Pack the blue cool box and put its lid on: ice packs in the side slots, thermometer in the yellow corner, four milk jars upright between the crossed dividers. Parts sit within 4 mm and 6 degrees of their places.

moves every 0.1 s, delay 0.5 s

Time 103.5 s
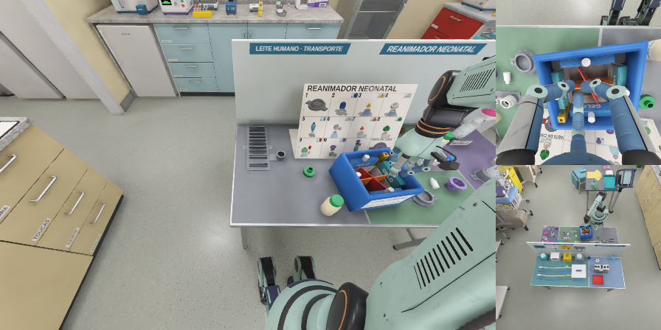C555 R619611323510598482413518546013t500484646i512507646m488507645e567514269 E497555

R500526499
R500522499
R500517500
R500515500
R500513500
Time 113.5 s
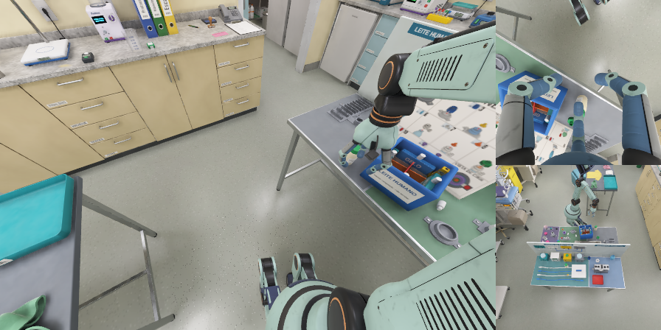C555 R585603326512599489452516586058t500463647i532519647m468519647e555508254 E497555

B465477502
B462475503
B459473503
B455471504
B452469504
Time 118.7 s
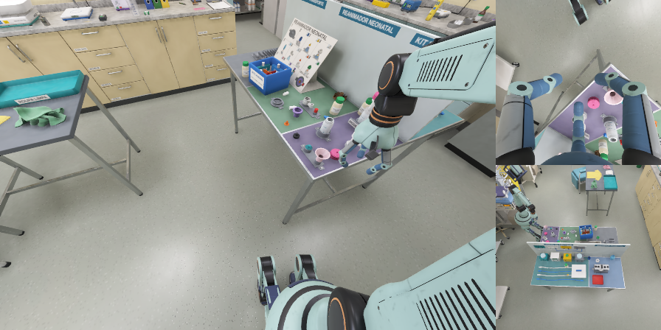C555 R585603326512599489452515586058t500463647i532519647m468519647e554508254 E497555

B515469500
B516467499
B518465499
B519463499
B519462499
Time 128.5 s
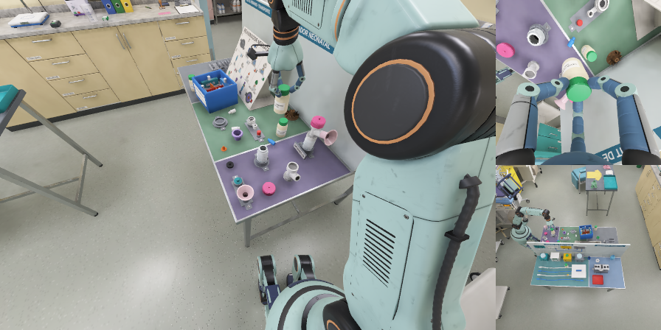C555 R529576380516597517564477573034t500476646i521512645m478512645e543523285 E497555

B492518500
B491521500
B490524500
B489526500
B488529500
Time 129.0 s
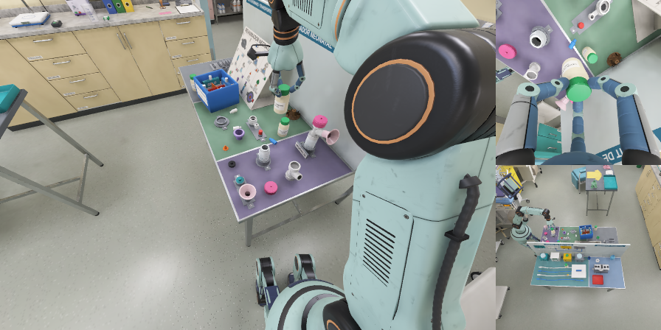C555 R529576380515597518564477574034t500476646i521512645m478512645e541523285 E497555

B487531500
B486533500
B485535500
B484537500
B484537500
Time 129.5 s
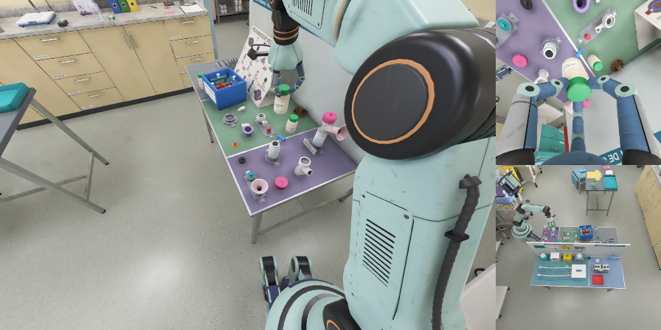C555 R529576380515597518564477574034t500476646i521512645m478512645e541523285 E497555

B484538500
B484539501
B484539501
B483539500
B483539500
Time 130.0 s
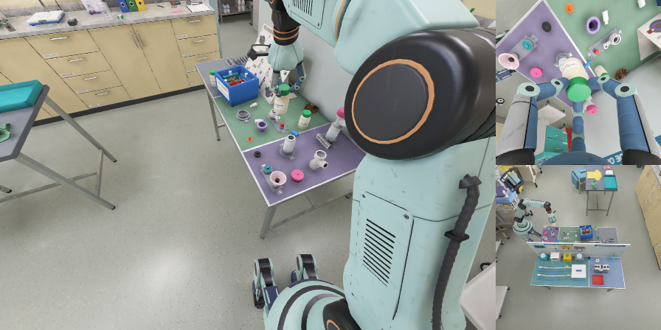C555 R529576380516597518564477574034t500476646i521512645m478512645e541523285 E497555

B484539500
B485537500
B485536500
B486534500
B486532500
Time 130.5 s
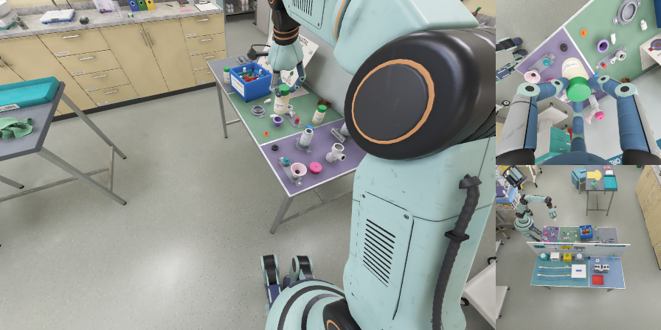C555 R529576380515597517564477574034t500476646i521512645m478512645e540523284 E497555

B487529500
B488527500
B490525500
B491522500
B492519500
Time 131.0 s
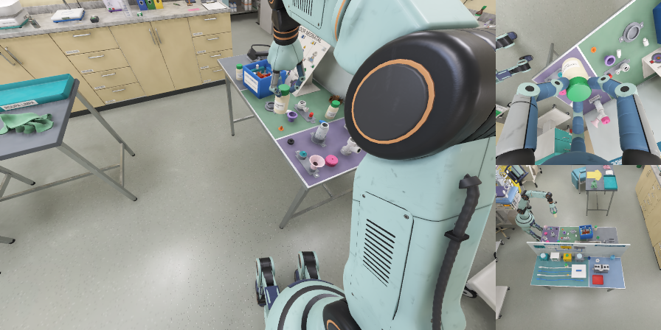C555 R529576380516597518564476574034t500476646i521512645m478512645e541523285 E497555

B493516500
B495512500
B496509500
R501500500 B498506500
hold
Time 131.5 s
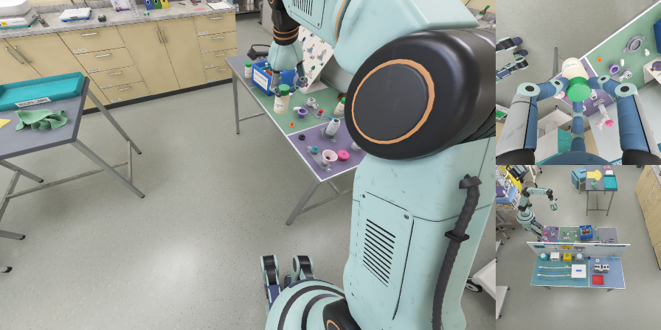C555 R529576380516597518564477574034t500476646i521512645m478512645e542523285 E497555

B503502499
B507504496
B513508492
B519512488
B525515485
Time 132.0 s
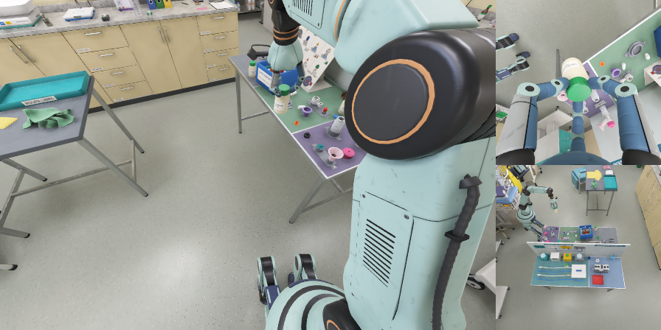C555 R529576380516597518564476574034t500476646i521512645m478512645e543523286 E497555

B530519483
B535521480
B540524477
B544526475
B548528473
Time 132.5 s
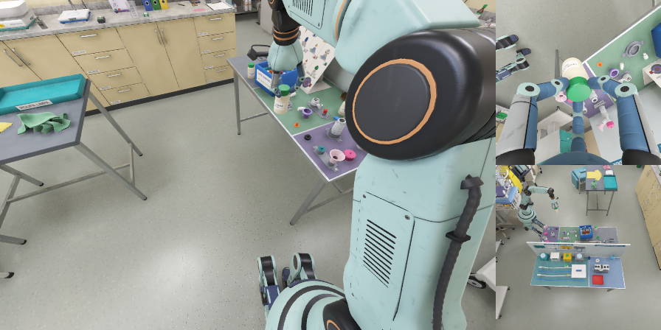C555 R529576380515597518564477574034t500476646i521512645m478512645e542523287 E497555

B551530471
B553532468
B557534466
B559534466
B561535466
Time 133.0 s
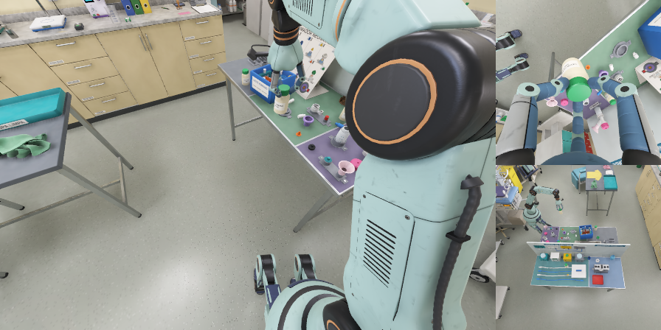C555 R529576380515597518564477574034t500476646i521512645m478512645e541523288 E497555

B562536464
B564537463
B562537464
B563537464
B561536464
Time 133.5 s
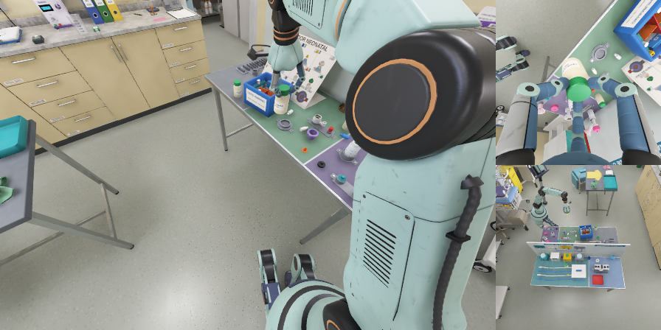C555 R529576380515597518564477574034t500476646i521512645m478512645e541523289 E497555

B560535465
B558533467
B557533468
B554532469
B549529471
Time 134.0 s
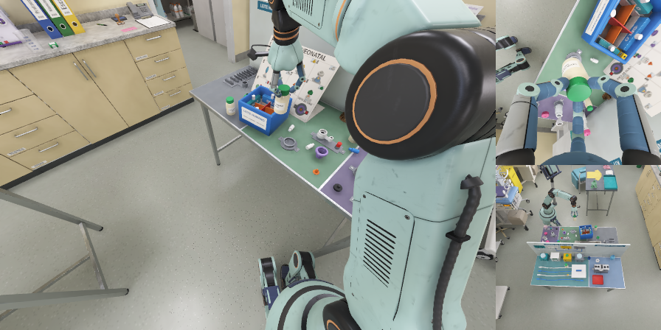C555 R529576380515597518564477574034t500476646i521512645m478512645e543523285 E497555

B545527473
B541524476
B537522479
B533520481
B527517484
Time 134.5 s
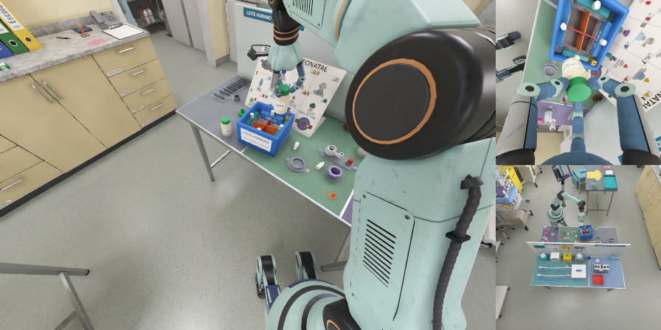C555 R529576380515597517564477574034t500476646i521512645m478512645e543523285 E497555

B522514487
B517510490
B512507493
B506504497
hold
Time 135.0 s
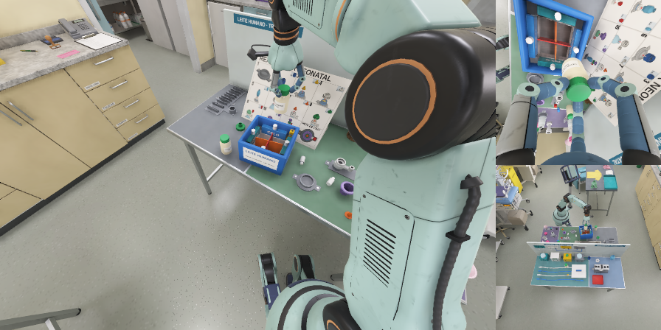C555 R529576380516597517564477574034t500476646i521512645m478512645e542523286 E497555

hold
hold
hold
hold
hold
